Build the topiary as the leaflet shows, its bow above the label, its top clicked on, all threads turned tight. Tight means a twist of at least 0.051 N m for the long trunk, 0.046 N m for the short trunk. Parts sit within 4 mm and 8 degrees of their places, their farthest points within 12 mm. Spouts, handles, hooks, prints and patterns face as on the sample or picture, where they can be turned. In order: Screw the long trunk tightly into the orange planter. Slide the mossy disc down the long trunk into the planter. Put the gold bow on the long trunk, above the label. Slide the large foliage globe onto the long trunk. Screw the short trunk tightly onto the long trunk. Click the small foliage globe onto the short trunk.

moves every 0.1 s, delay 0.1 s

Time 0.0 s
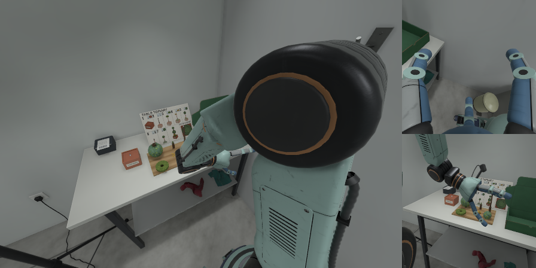C538 R538610351579541546546510412142t500418647i571541647m429541647e524515282

hold
B503502499
B510506496
B521512493
B531518489
B540523486
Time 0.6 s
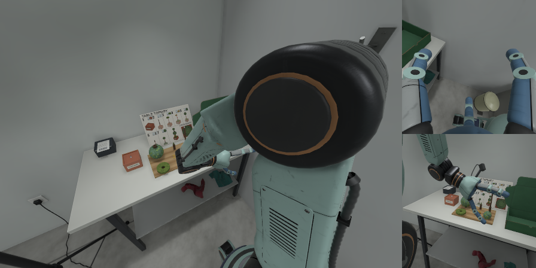C538 R538610351579541546546510412142t500418647i571541647m429541647e524515281

B546527484
B552530482
B555532481
B557533481
B555531481
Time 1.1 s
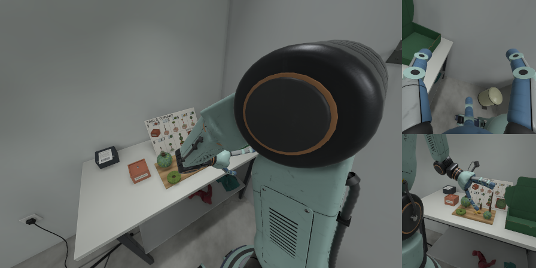C538 R538610351579541546546510412142t500418647i571541647m429541647e527515280

B552530481
B547527483
B541523486
B533519489
B523514492
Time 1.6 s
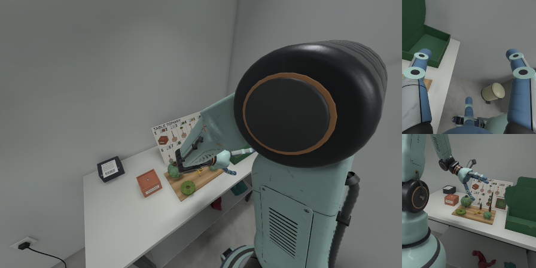C538 R538610351579541546546510412142t500418647i571541647m429541647e526515280

B513508495
hold
hold
hold
hold
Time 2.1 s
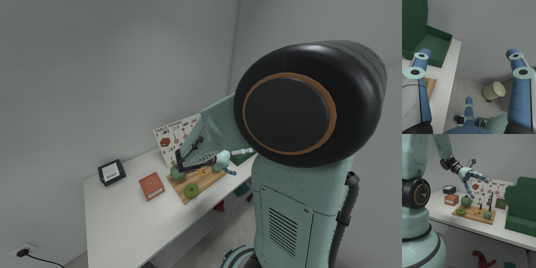C538 R538610351579541546546510412142t500418647i571541647m429541647e523515282

hold
hold
hold
R497501506500504503500t500503500i497498500m503498500
R493503513500509507500t500512500i490494500m510494500
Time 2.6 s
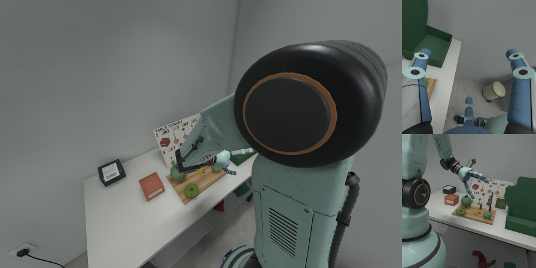C538 R538610351579541545545510411142t500418647i571541647m429541647e523515282

R489505522500515511500i490494500m510494500
R487505529500519515500t500510499i491495499m509495499
R484507535500521520500t500507499i491495499m509495499
R482508539501522523500t500506500i490495500m510495500
R481508542501522525500t500506500i489494500m511494500
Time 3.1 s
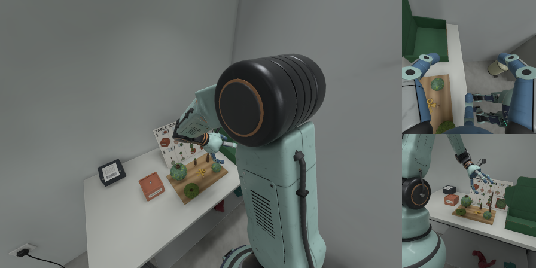C538 R531613365575563519510518402114t500434646i556532646m444532646e519519292

R480509543501520526500t500506500i489494500m511494500
R480509544501518527500t500507500i490494500m510494500
R480509545501516528500t500508500i490494500m510494500
R480510546502515529500t500508500i490494500m510494500
R481510544502513528500t500509500i490494500m510494500
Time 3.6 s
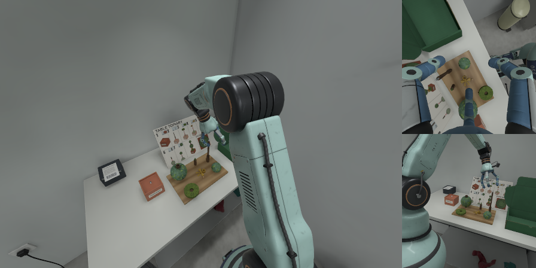C538 R520619389538592499466513407085t500444646i541524647m459524647e519529310

R483508538502510524500t500509500i490494500m510494500
R486507530503507519500t500511500i490494500m510494500
R490505521502504514500t500512500i491494500m509494500
R494503513501503509500t500512500i496497500m504497500
R497502506501502505500t500512500i496498500m504498500
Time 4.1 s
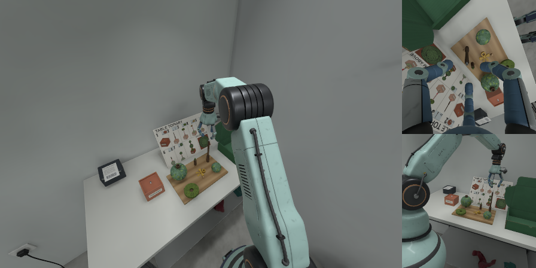C538 R512623406503600498450500414052t500460646i527515647m473515647e524538323

Rt500502500
Rt500507498i487493496m513493496
Rt500504500i499500500m501500500
R500500500t500510498i490494496m510494496
Rt500519493i481489489m519489489
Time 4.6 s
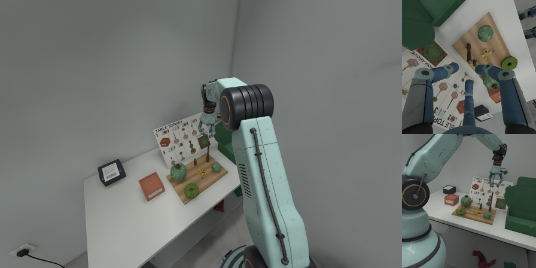C538 R511624407500600499448499414034t500471646i520512645m480512645e525539324

R500506500t500503501i498499501m502499501
R501517499t500499503i503502504m497502504
R502528499501500500500t500496505i507504507m494504507
R503536499t500502502i501500503m499500503
R502535499501500499500t500505500i497498501m503498501
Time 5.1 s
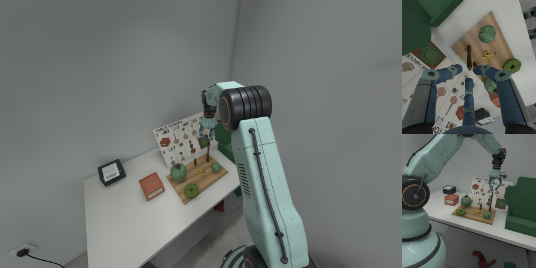C538 R512635406500600500448500414023t500478647i516509647m485509647e524541326

R501526500t500506500i496497500m504497500
R500515500t500506500i495497500m505497500
Rt500506500i495497500m505497500
Rt500506500i495497500m505497500
Rt500506500i495497500m505497500
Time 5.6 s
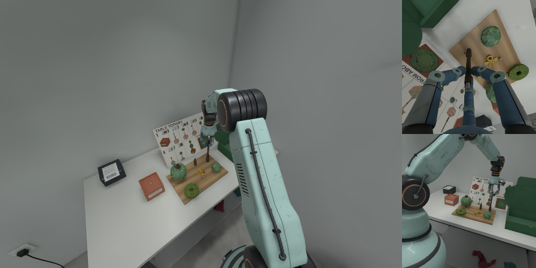C538 R512642406501600501449501414010t500485647i511506647m490506647e524543328

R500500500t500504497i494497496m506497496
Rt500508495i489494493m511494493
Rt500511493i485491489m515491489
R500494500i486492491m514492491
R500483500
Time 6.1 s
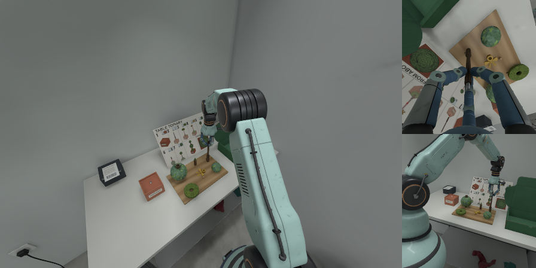C538 R512642406501600501449501414006t500487647i509505647m491505647e524543328

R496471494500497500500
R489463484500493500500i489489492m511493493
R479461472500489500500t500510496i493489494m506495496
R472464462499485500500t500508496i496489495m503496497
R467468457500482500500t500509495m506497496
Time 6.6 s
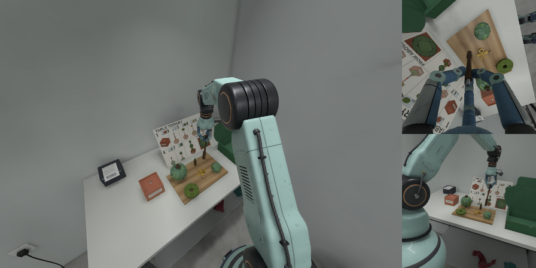C538 R505625398501600501460501408004t500486647i506507646m495503645e523534319

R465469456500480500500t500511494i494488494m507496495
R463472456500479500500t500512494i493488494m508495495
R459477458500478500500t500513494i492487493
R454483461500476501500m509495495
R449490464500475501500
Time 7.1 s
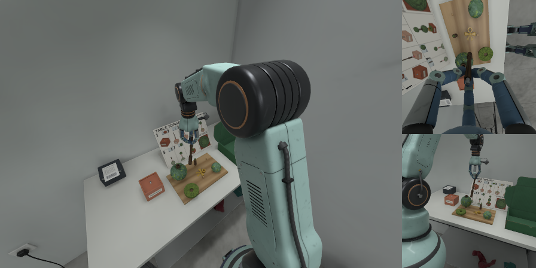C538 R484610375501600503498503400003t500486647i507507646m496502644e520522299

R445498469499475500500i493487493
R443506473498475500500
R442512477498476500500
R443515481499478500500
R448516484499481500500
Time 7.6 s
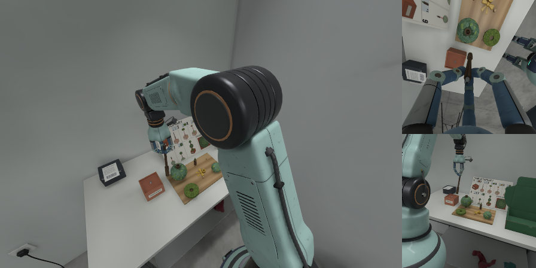C538 R451613359501600502547501412003t500486647i508506646m497502644e508525297

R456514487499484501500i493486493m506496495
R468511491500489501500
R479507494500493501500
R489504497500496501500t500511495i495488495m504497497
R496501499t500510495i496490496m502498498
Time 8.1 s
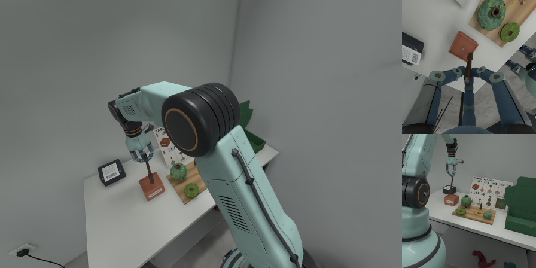C538 R435618354501600501563500422003t500485647i508506646m497502643e499531299

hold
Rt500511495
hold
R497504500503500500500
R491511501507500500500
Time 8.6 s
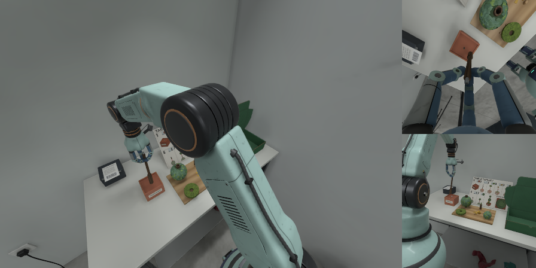C538 R434619354500600503563502423004t500485647i508506646m496502644e498531298

R487514500510500500500
R487513500510500500500
R492508500507500500500
R497503500
hold
